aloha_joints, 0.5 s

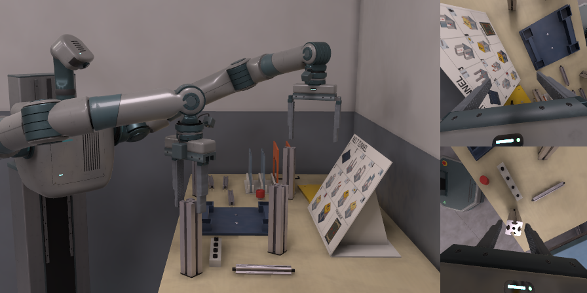R joints 104 8 -90 64 -78 98 -40, 700 -1 181, 0 0 -100, 99 12 0, 64. L joints 129 50 -120 62 110 -102 -54, 644 540 277, 0 0 -100, -88 -48 0, 128. Torso joints 550. Base. Camera 1691 -794 580, -73 66 -20, 67 74 0
[2.249, 0.874, -2.102, 1.081, 1.928, -1.780, -0.944, 1.00, 1.820, 0.132, -1.574, 1.112, -1.365, 1.704, -0.700, 0.50, 0.550, 0.000, 0.000, 0.000]

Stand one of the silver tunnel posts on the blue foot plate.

[2.250, 0.875, -2.102, 1.082, 1.928, -1.780, -0.944, 1.00, 1.793, 0.141, -1.584, 1.139, -1.381, 1.676, -0.686, 0.50, 0.550, 0.000, 0.000, 0.000]
